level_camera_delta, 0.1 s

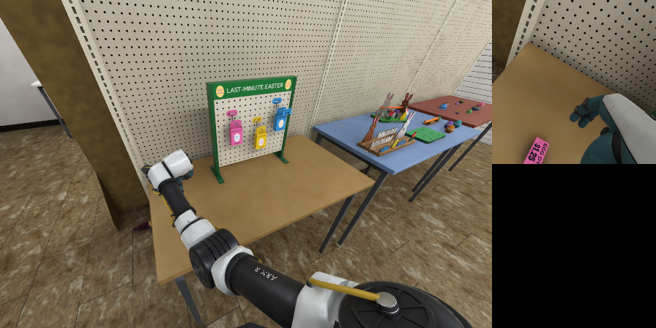R -260 540 561, -5 100 2, -28 -3 96, 74, tips 15 2 124, 24 91 125, 6 91 125, -10 40 66, -21 39 60. Base. Head -34 34. Camera 1439, 2 60 80, 100 -3 0

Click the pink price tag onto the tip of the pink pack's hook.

R485529496498496494499t500500500i500500500m500500500r500500500l500500500 B500500500
